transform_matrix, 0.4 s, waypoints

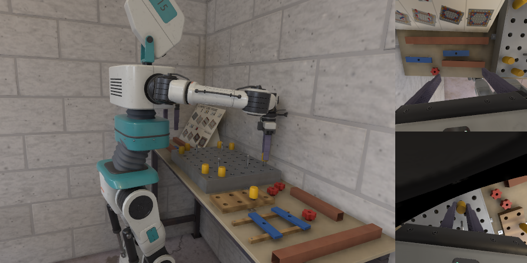R 517 -303 100, 0 0 -100, -64 -77 0, 29. L 329 280 158, -1 0 -100, 0 -100 0, 128. Base. Camera -353 -1058 424, 54 82 -19, 84 -54 3
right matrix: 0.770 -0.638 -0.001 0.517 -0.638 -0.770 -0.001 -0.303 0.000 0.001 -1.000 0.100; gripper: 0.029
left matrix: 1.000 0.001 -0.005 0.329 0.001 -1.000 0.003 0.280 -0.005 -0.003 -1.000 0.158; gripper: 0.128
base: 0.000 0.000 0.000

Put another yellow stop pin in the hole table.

right matrix: 0.771 -0.637 0.001 0.517 -0.637 -0.771 -0.001 -0.303 0.002 0.000 -1.000 0.092; gripper: 0.000
